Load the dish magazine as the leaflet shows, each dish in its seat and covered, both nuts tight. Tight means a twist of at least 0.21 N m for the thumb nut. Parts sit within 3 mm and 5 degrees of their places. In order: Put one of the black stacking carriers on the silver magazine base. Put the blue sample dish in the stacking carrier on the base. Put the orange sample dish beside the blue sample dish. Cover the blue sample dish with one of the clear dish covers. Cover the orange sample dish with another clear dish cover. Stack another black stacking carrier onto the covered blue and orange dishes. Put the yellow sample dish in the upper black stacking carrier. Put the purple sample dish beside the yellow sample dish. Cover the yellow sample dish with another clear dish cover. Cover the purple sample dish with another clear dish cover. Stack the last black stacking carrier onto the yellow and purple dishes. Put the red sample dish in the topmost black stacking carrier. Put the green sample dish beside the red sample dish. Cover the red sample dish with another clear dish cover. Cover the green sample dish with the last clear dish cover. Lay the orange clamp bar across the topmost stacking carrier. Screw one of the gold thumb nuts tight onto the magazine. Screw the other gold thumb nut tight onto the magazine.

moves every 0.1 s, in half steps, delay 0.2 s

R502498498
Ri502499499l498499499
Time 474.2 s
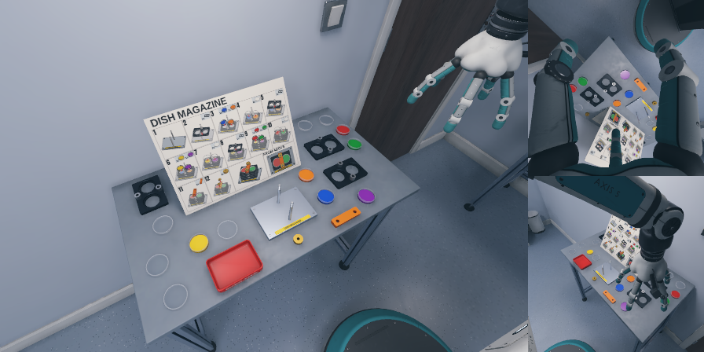C551 R609587369500600500408500461158t500410647i585472647m553573647r447573647l415472647e623476280

Ri510497495l490497495
Ri519494489l481494489
Ri518494489l482494489
Ri516495489l484495489
Ri512496491l488496491
Ri507498494l493498494
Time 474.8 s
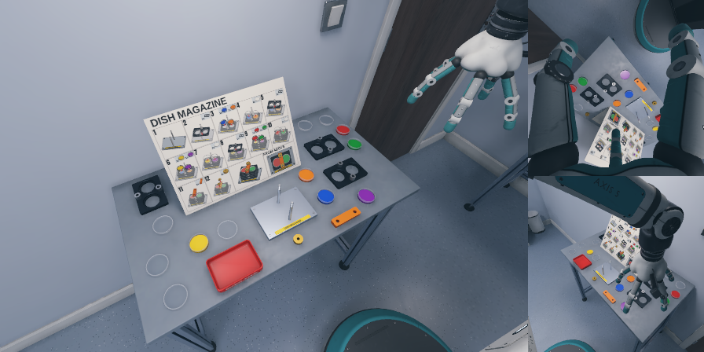C551 R609587369500600500408500461158t500410647i603466637m553573647r447573647l397466637e623476280

Ri504499496l496499496
hold
R506506503500504500500t500504500m498497500r502497500
R511518509500512500500t500507500m496494500r504494500
R518538518500526500500t500510500m494492500r506492500
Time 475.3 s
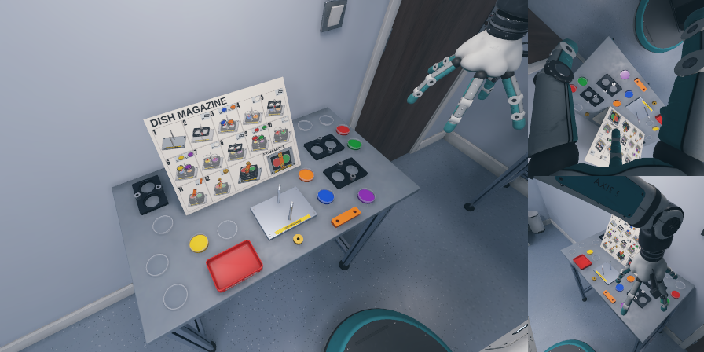C551 R609587369500600500408500462158t500410647i612464629m553573647r447573647l388464629e623476280

R527558527502538500500t500510500m494492500r506492500
R535576538502550500500t500509500m494492500r506492500
R541588543500560500500t500507500m494491500r506491500
R544596547500564500500t500505500m494491500r506491500
R546596549502564500500t500505500m494491500r506491500
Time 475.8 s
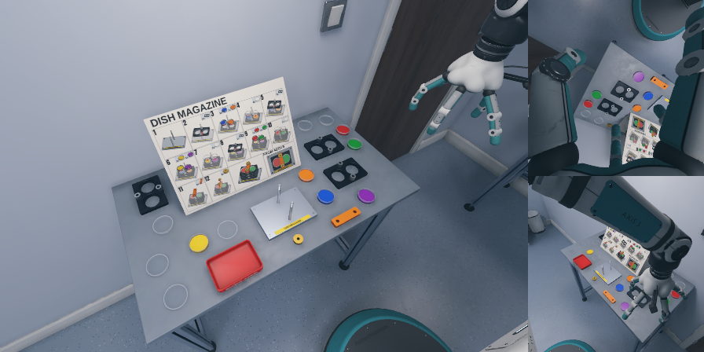C551 R616603377500600500400500496134t500425647i613464629m544561647r456561647l387464629e624481291

R546596547502564500500t500506500m497497500r503497500
R544596547502564500500t500507500m497497500r503497500
R544596547502564500500m500501500r500501500
R544596549502564500500t500505500i499500501m495493499r505493499l501500501
R541590543502560500500t500498500i500500501m500499500r500499500l499500500
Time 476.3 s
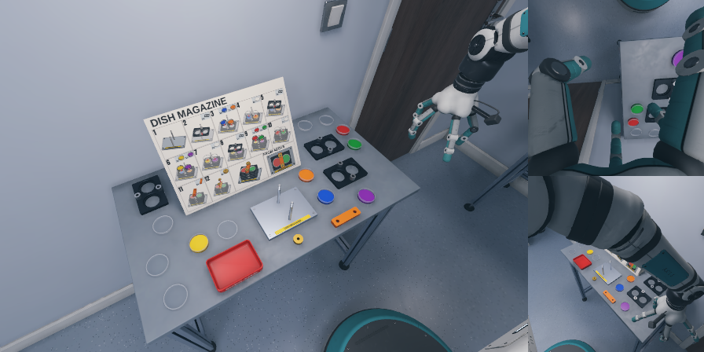C551 R628630391500600499416500555114t500434647i613464629m538552647r462552647l387464629e628497313

R535578538504552500500t500500499m499499500r501499500
R528558529504540500500t500502500m499498500r501498500l500500501
R519538520502526500500t500515499i496501503m492489499r508489499l504501503
R509520511502514500500t500501500i500500499m500501500r500501500l501500501
R504506502t500499500i501500499m502503500r498503500
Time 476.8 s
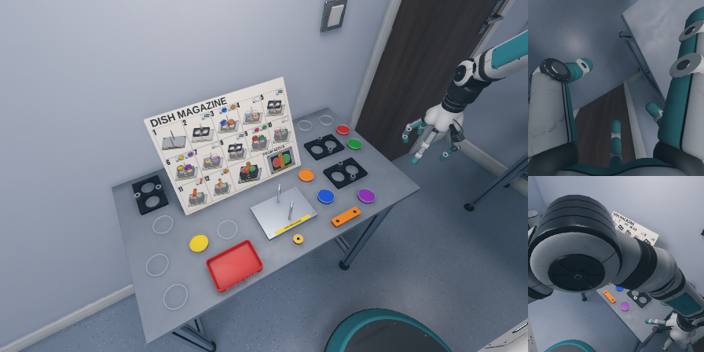C551 R638651401500600500452500587107t500437647i613463629m536549647r464549647l387464629e633516327

Rt500494500
R500496498500500500500
hold
hold
B502503500
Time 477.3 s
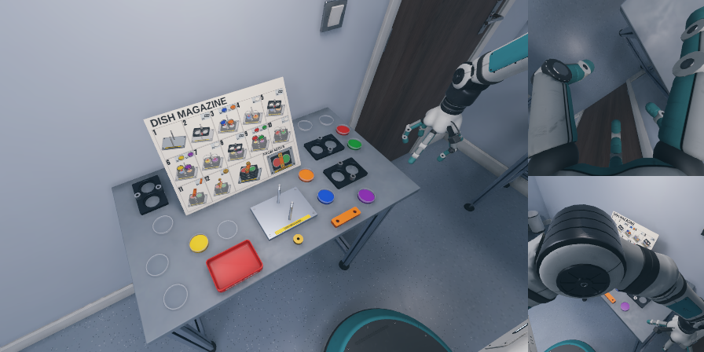C551 R638653402500600500455500589107t500438647i613464629m536550647r464550647l387463629e634519329

B506510500
B512520500
B518530501
B522538501
B526545500
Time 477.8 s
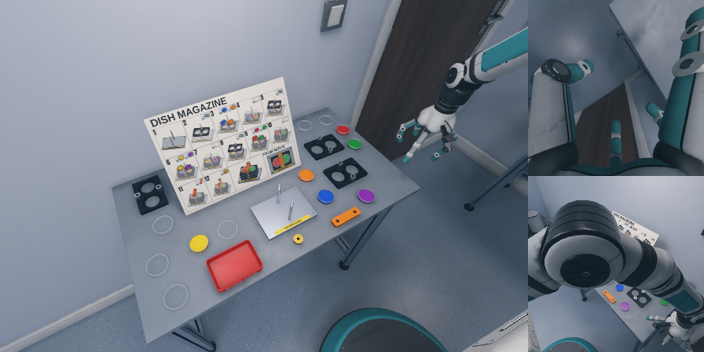C551 R632653403499600500455500589107t500438647i613464629m536550647r464550647l387463629e629520330

B530550500
B532554501
B533556501
B533555501
B531553501
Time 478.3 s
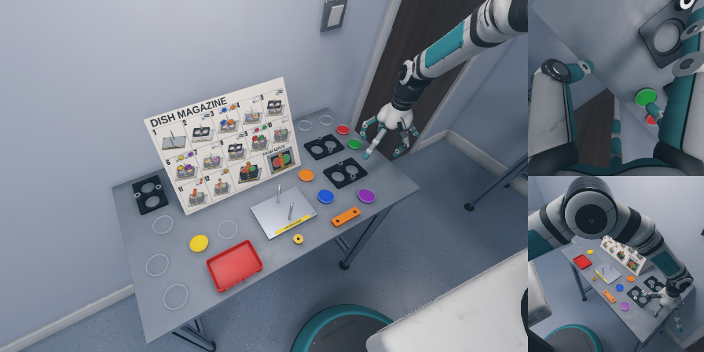C551 R600653408500600500455500589107t500438647i613464629m536550647r464550647l387463629e599520334

B529549501
B525543500
B521536500
B516528501
B511518501
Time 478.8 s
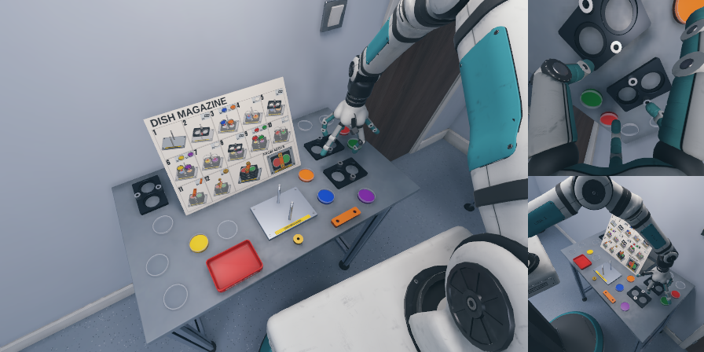C551 R568653412500600500455500589107t500438647i613464629m536550647r464550647l387463629e567519338

B505508500
hold
hold
hold
hold
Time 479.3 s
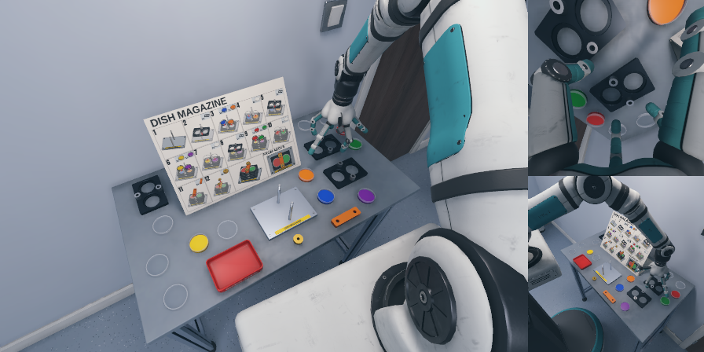C551 R561653413500600500455500589107t500438647i613464629m536550647r464550647l387463629e557519339

hold
hold
hold
R497504504
R491510513
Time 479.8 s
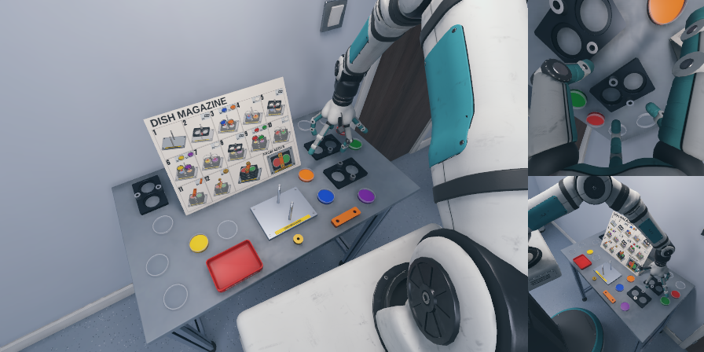C551 R561653413500600500455500589107t500438647i613464629m536550647r464550647l387463629e557519339

R485516524
R481520528
R486518522
R491514513
R497508504
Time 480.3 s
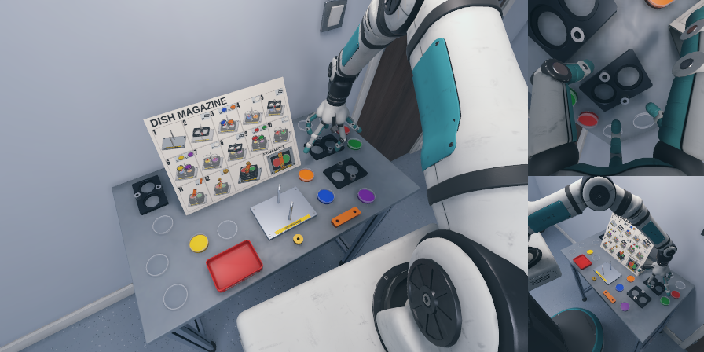C551 R558658418500600500455500589107t500438647i613464629m536550647r464550647l387463629e555526342

hold
hold
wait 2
R502496496
hold
hold
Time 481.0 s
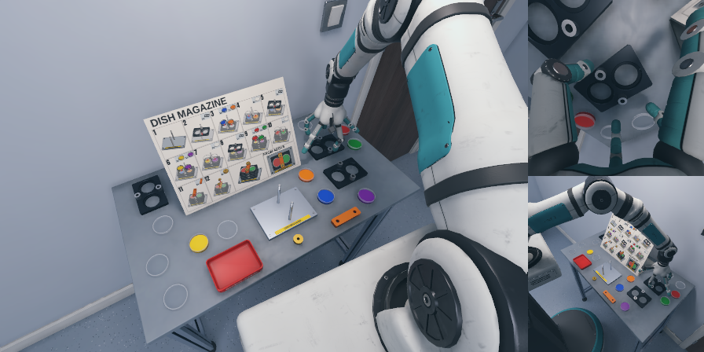C551 R557659420500600500455500589107t500438647i613464629m536550647r464550647l387463629e555529343

hold
R500508500
R500518502500502500500
R502528502
R502532502
R502528500
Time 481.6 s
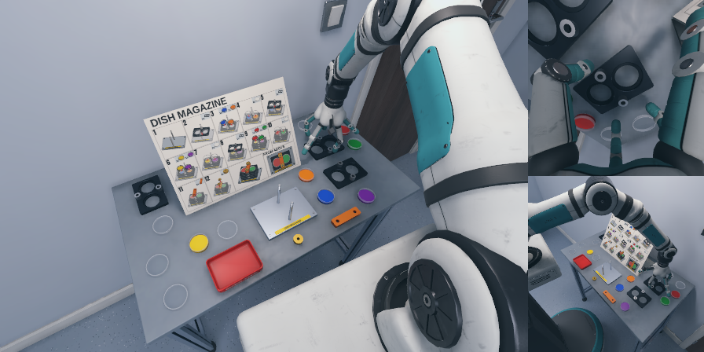C551 R557661420500600500455500589107t500438647i613464629m536550647r464550647l387463629e555530344

R500518502
R495508507
R491500513
R488498520
R488498520
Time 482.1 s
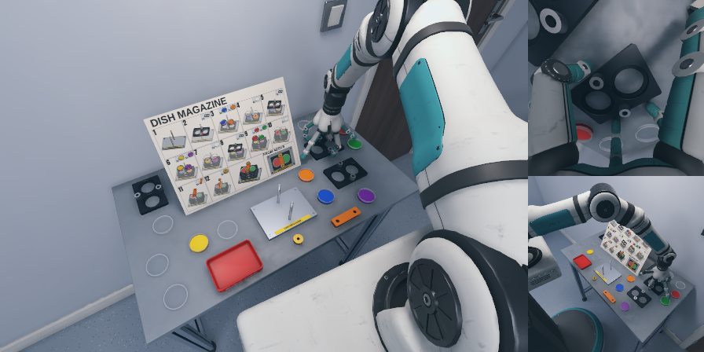C551 R557668421500600500455500590107t500438647i613464629m536550647r464550647l387463629e555536346

R490498519
R492498517t500502500
R497498506
R502498496
R503498492
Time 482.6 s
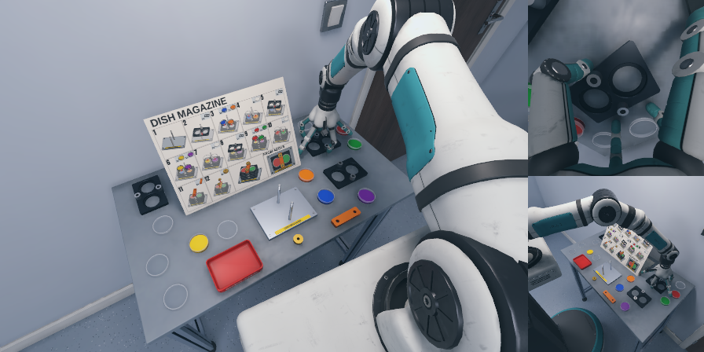C551 R554668426500600500455500589108t500437646i613464629m536550647r464550647l387463629e553541347

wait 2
Rt500499500
Rt500498500m501501500r499501500
R503498494500502500500m501502500r499502500
R505498489500504500500
Rm501501500r499501500
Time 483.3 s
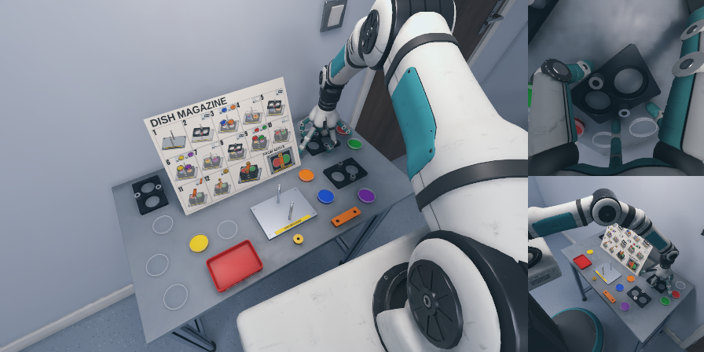C551 R554668426500600500455500589108t500438646i613464629m536550647r464550647l387463629e553541347

R502500496
hold
hold
hold
Rt500504500m498497500r502497500
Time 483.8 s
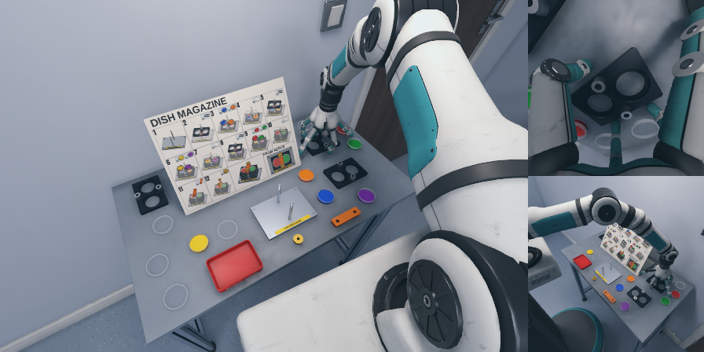C551 R555668425500600500457500590111t500437646i613464629m537551647r463551647l387463629e554540346

Rt500507500m496494500r504494500
Rt500510500m494492500r506492500
Rt500511500m493491500r507491500
R500498498500498500500t500511500m493490500r500501500
Rt500502500m499498500r501498500
Rt500508498i496501503m497494499r504493499l502501502
Rt500515497i494502505m494489498r508486498l505502505
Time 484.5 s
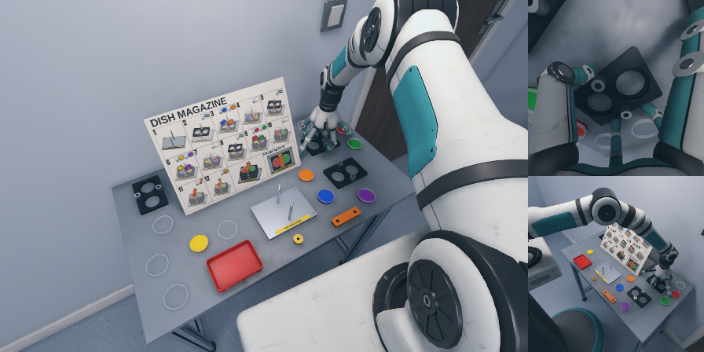C551 R555668425500600500456500590093t500446647i613464629m531544647r468545647l387463629e554540346

R500498498502498500500t500518496i494502505m492486497r509486497l507502506
R500498498t500519496i494502505m492485497r508485497l507502506
Ri494502505l506502505
R502496498i494502505l506502505
R502484498i494502504m494485497r506486498
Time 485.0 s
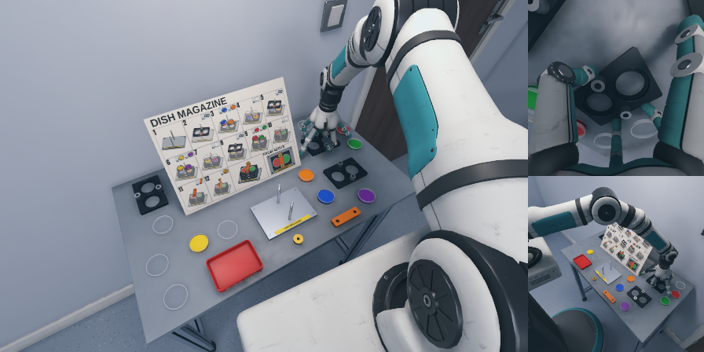C551 R555668425500600500455500589090t500447646i607466634m530544646r470544646l393465635e554539346

R500472498i493502504
R500462498t500519496i493502504l502501501
R500462498t500520495i493502504m496487498r505485497
R500476498t500496501i515495489m500502501r500501500l488496489
Rt500492503i516495489
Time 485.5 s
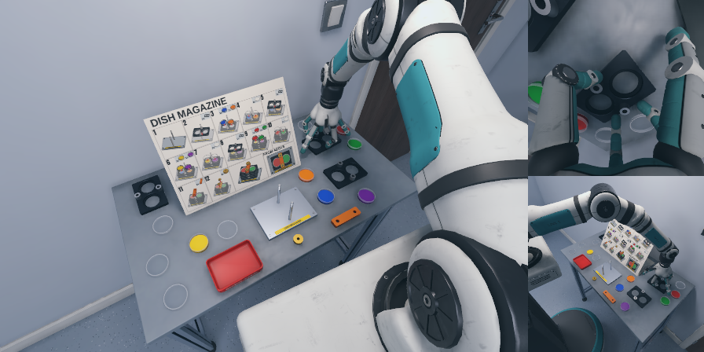C551 R555663425500600501455499589066t500461644i597469641m525532644r474534645l400468640e554535345

Rl489496491
Rt500497501i507498494
R502496498t500497501m501503501r499502501
R502482498t500494501m503505501r497505501
R500462500t500491501m505507501r495507501
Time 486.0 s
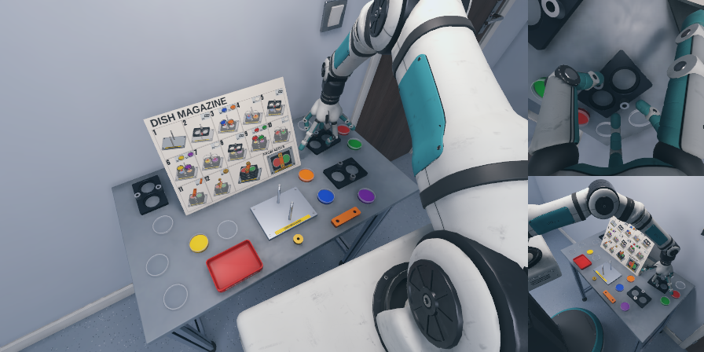C551 R555661425500600500455500589069t500458645i611464631m525534645r475534645l388463629e553534345

R502432502500504500500t500490501m506509501r494509501
R505412505498512500500t500489500m507509500r493509500
R513412525498534500500t500489500m507510500r493510500
R519428542500558500500t500491500m506508500r494508500
R522460546500572500500t500494500
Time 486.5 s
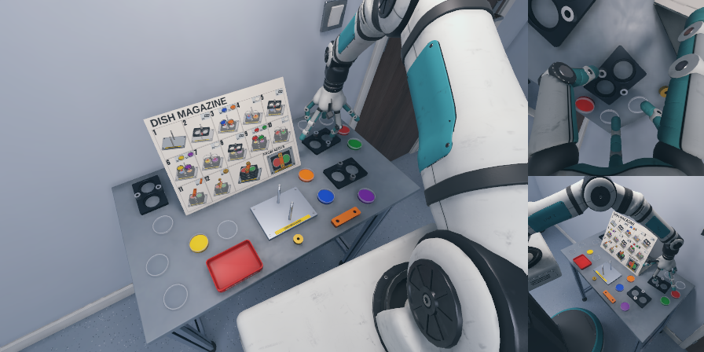C551 R556647426500600500459500591091t500446647i613464629m531543647r468543646l388463629e554525342

R519486540500576500500
R513498527500576500500
R510498515500574500500
R504498503502574500500
R501498494502576500500
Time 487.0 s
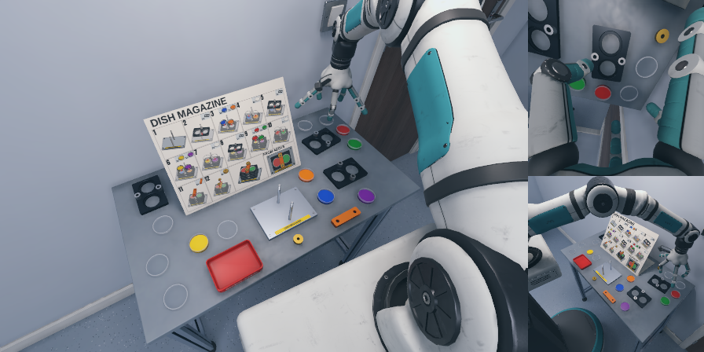C551 R560638437500600500523500597110t500437647i613464629m537551647r463551646l388463629e556531344

R497496488500576500500
R496498484500576500500
R494498483500576500500
R493498479500576500500
R493498479502576500500
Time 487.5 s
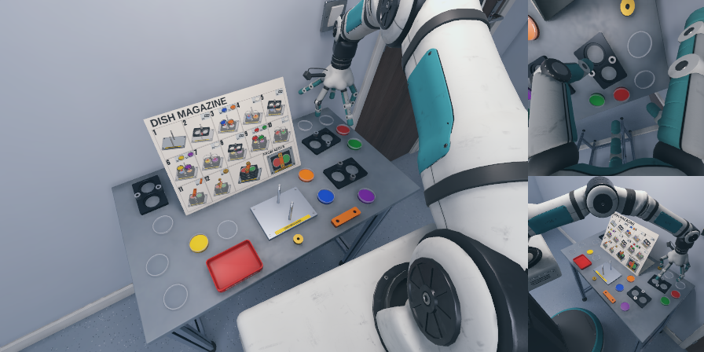C551 R560638436500600500582500557110t500437647i613464629m537551647r463551646l388463629e556530344

R493498477500576500500
R493496479500576500500
R493498479500576500500
R493498479500576500500
R493502477500576500500
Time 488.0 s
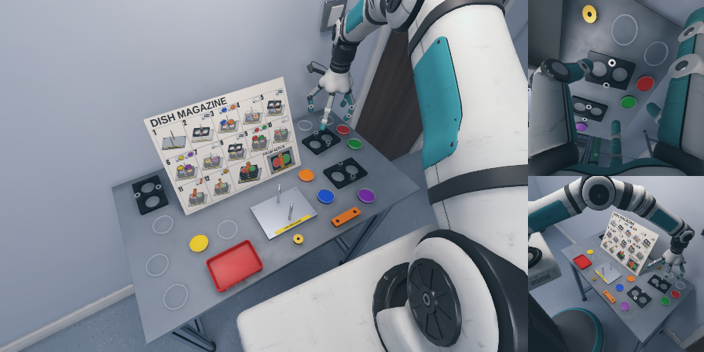C551 R559638430500600500599500487110t500437647i613464629m537551647r463551646l388463629e555524342

R493522479500574500500
R494548481500568500500
R496576484500546500500
R499586492502522500500
R500572496500508500500
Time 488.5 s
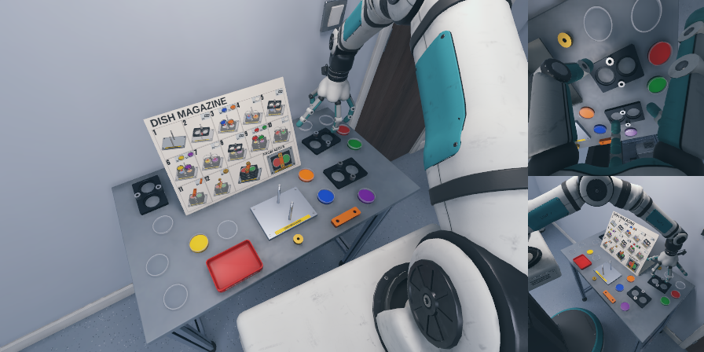C551 R557643425500600500567500426110t500437647i613464629m537551647r463551646l388463629e554523341

R500544498
R502520498502500500500
hold
R500496498
hold
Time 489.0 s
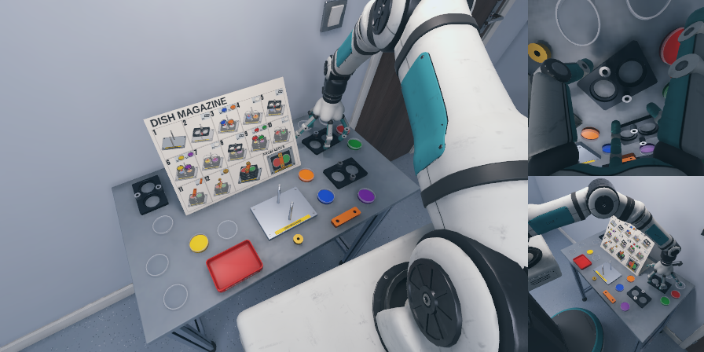C551 R557660424500600500559500419111t500437647i613464629m537551647r463551646l388463629e554533345

hold
hold
R500508500500502500500
R500520500500504500500
R500530500500506500500
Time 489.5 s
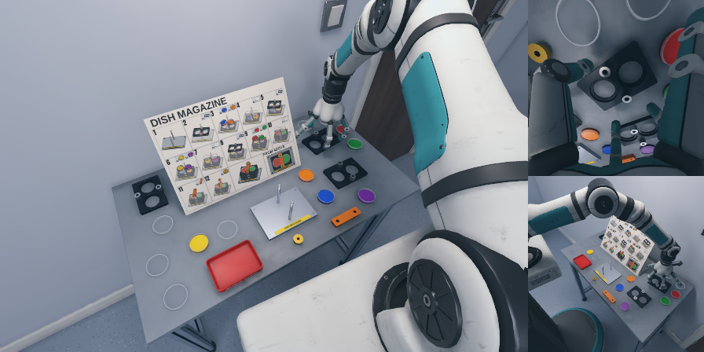C551 R556660424500600500559500419111t500437647i613464629m537551647r463551646l388463629e554532345

R500532498
R500526498
R502518498
hold
hold
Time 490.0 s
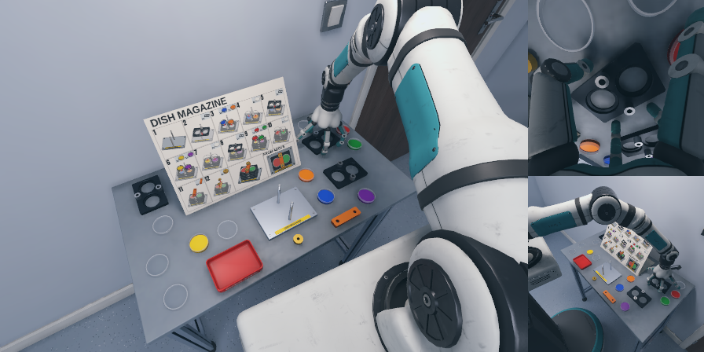C551 R556668425500600500556500417111t500437647i613464629m537551647r463551646l388463629e554539346

R500498498
hold
Rt500502500m499499500r501499500
Rt500506500m497496500r503496500
Rt500509500m495493500r505493500
Rt500511500m494491500r507491500
Rt500511500m493490500r507490500
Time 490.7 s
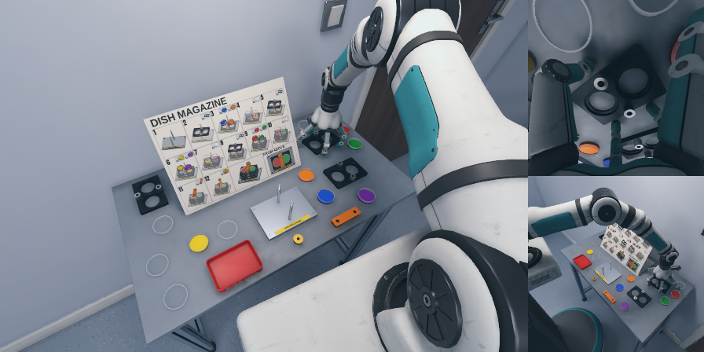C551 R557668425500600500556500417105t500440647i613464629m536549647r464549646l388463629e554540346

R500498498500498500500t500504500m493490500r500501500
Rm499498500r501497500
Rt500511498i497501502m496493499r505492499l504501503
Rt500519496i494502505m493488497r509485497l506502505
R500498498500498500500t500521495i492502507m491486496r510485497l506502505
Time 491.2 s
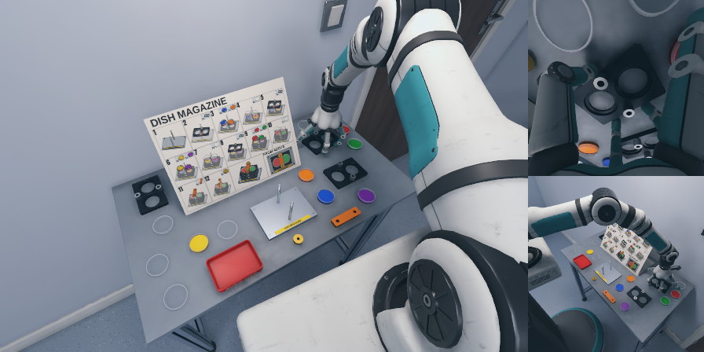C551 R557668425500600500557500418093t500445647i613464629m531543647r468545647l388463630e554540346

Rt500522495i494502505m491484496r509484497l506502505
Ri496501503l506502505
R500496498i497501502m493484497r507484497l506502504
R500484498m494483497r506484497l506502504
R502470498i498501501l506502504
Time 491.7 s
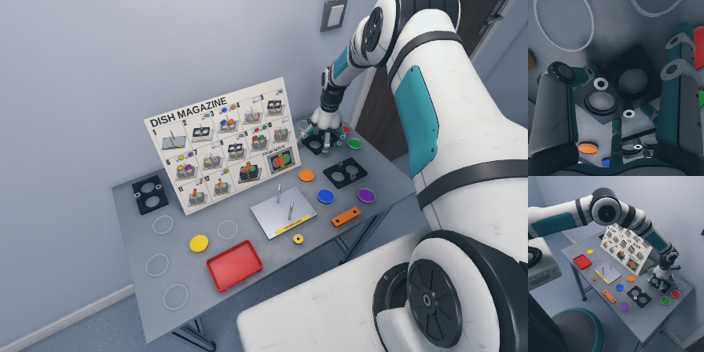C551 R556668425500600500558500418089t500447647i602467638m529543646r471543646l397466637e554540346

R502462498i497501502m495483497l507502504
R500462498i496501503r505483497l507502504
R500474498i495501503l506502503
Ri498500501l505502503
Ri501500499m495483497r505483497l504502502
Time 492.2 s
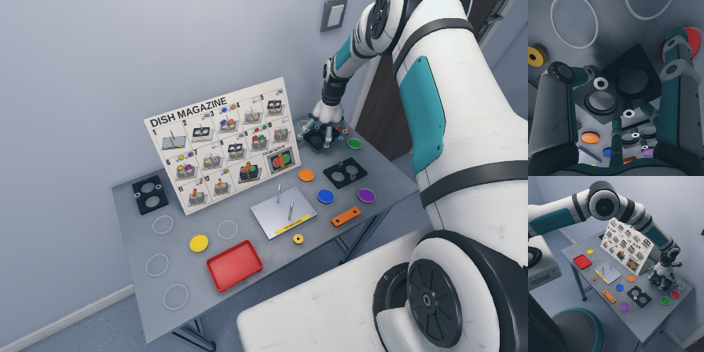C551 R556661425500600500557500418089t500447647i598468641m529543646r471543646l406469643e554534345

Ri500500499m496482497
R500496496500498500500i498501501r504483497
R502494486500490500500
R505490473500480500500i495502502
R511484454500464500500
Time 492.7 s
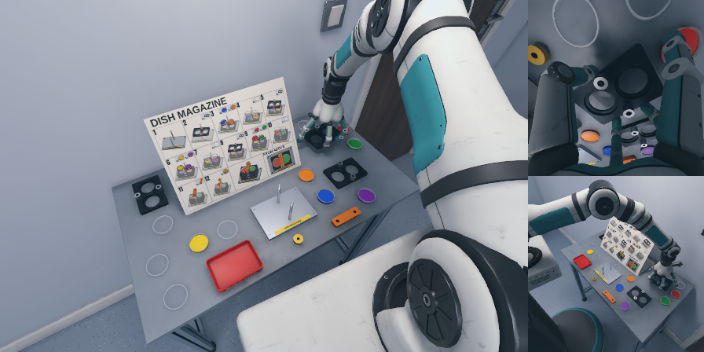C551 R556661424500600500559499419089t500446647i595469642m530542647r471543646l411471645e554534345

R512480436500450500500
R511476426500442502500i498501501m497482496r503482497
R509474424500436502500
R499474428500434500500
R490476431500434498500
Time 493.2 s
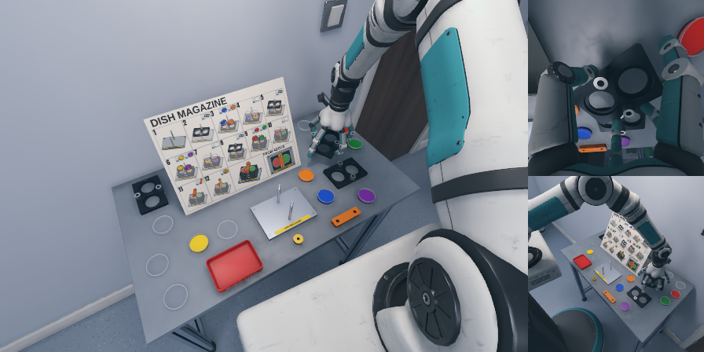C551 R559656409500600500587500451089t500446647i590471644m530542647r470543646l411471645e556521340

R480476436498436500500
R473476441498436500500m498482497r502482497
R467474444500434500500
R465474446500434500500
R462476448498436500500
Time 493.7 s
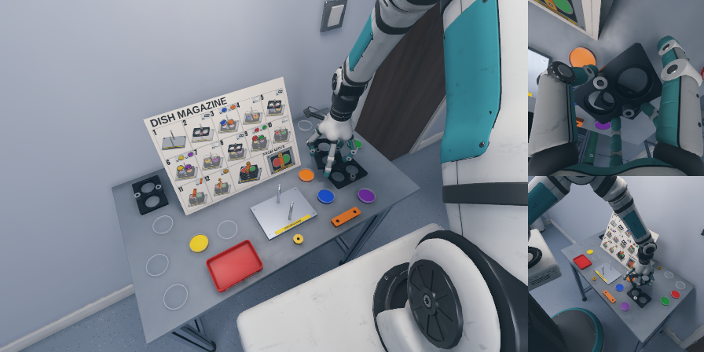C551 R554650391500600500599500512089t500446647i589471645m530542646r470542646l411471645e554506331

R458476451498436500500
R456476451498434500500
R456476451500434500500m499482497r502483497
R456476451500436500500
R456476449498436500500
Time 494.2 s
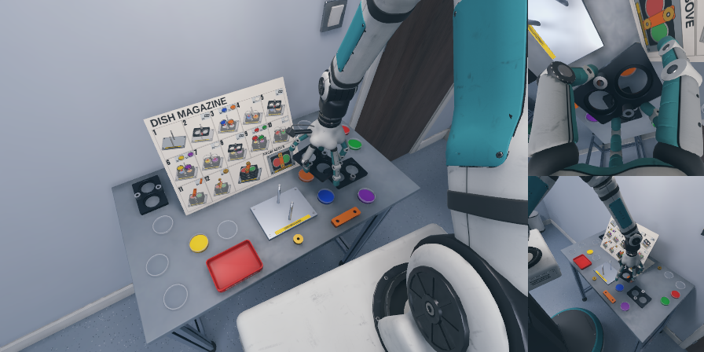C551 R543644378500600500572500569089t500446647i589471645m530542646r470542646l411471645e548497323

R458476451498436502500
R458476451498436502500
R456476451500434500500m499482497r501483497
R456474451500434500500
R456474451498436500500
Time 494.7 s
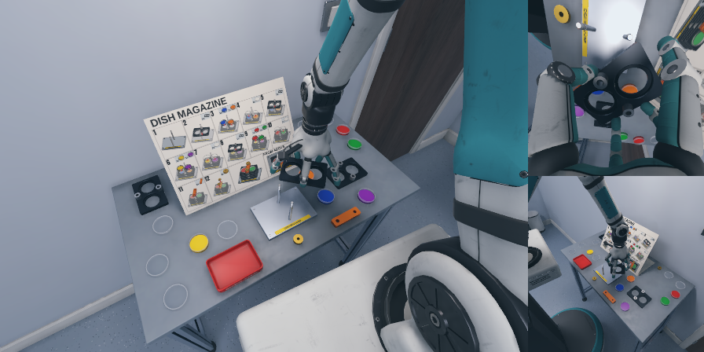C551 R530638364500600500518500598089t500446647i589471645m530541647r470542646l411471645e542489313

R458478453498436500500
R463494456500442502500
R469512461500452502500m500482497r500482497
R481526478498472500500
R495530493498490500500
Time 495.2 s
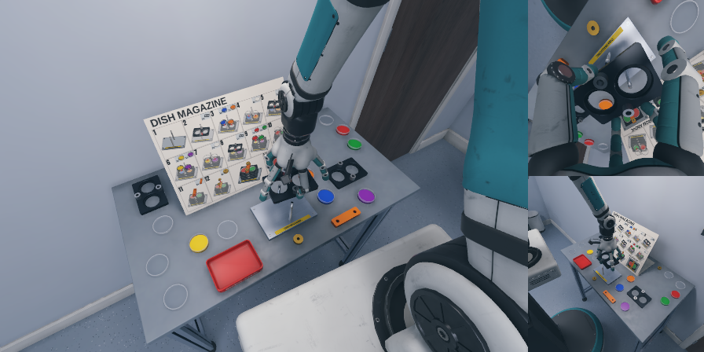C551 R518635352500600501460499592089t500446647i589471645m530541647r470542646l411471645e536483304

R502520500
hold
hold
hold
R502504500r499483497
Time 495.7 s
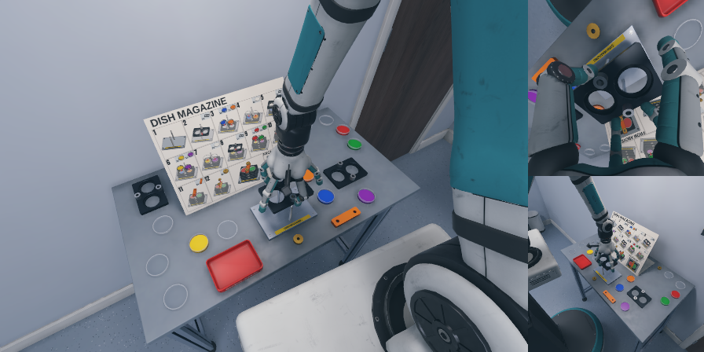C551 R517640350500600500452500588089t500445647i589471645m531541647r470542646l411471645e533486307

R502510502
R502512502
R502512500
R502518498m501482497r499483497
R502526498
